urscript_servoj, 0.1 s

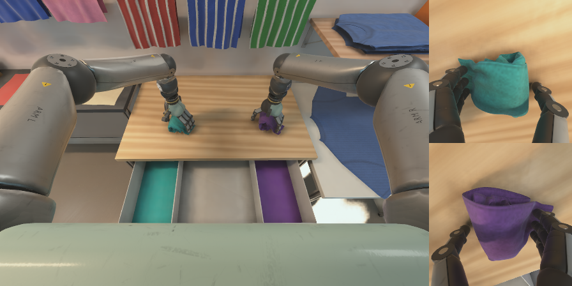R joints 90 24 -119 61 -66 13 -114, 646 -255 820, -1 -2 -100, -45 -89 2, 111, tips 0 -66 145, 23 64 147, 0 63 146, -23 64 147. L joints 89 17 -117 59 -66 14 22, 646 179 818, -1 -1 -100, 39 92 -1, 115, tips 0 67 145, 23 -65 147, 0 -66 147, -23 -66 147. Torso joints 738. Base. Head 0 57. Camera 126 0 1450, 53 0 -84, 0 -100 0
servoj([1.5794, 0.4190, -2.0725, 1.0607, -1.1459, 0.2290, -1.9881]) # right
rq_move(30) # right
set_thumb([0.000, -0.066, 0.145]) # right
set_index([0.023, 0.064, 0.147]) # right
set_middle([0.000, 0.063, 0.146]) # right
set_ring([-0.023, 0.064, 0.147]) # right
servoj([1.5615, 0.2922, -2.0476, 1.0286, -1.1488, 0.2433, 0.3886]) # left
rq_move(23) # left
set_thumb([0.000, 0.067, 0.145]) # left
set_index([0.023, -0.065, 0.147]) # left
set_middle([0.000, -0.066, 0.147]) # left
set_ring([-0.023, -0.066, 0.147]) # left
set_torso([0.738])
set_base([0.000, 0.000, 0.0000])
set_head([0.0015, 1.0016])

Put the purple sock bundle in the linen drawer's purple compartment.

servoj([1.5781, 0.4183, -2.0728, 1.0596, -1.1450, 0.2285, -1.9881]) # right
set_thumb([0.000, -0.066, 0.144]) # right
set_index([0.023, 0.064, 0.146]) # right
set_middle([0.000, 0.064, 0.146]) # right
servoj([1.5610, 0.2918, -2.0484, 1.0272, -1.1483, 0.2431, 0.3878]) # left
rq_move(24) # left
set_thumb([0.000, 0.068, 0.145]) # left
set_middle([0.000, -0.065, 0.147]) # left
set_ring([-0.023, -0.065, 0.147]) # left
set_base([0.000, 0.000, 0.0001])
set_head([0.0014, 0.9999])
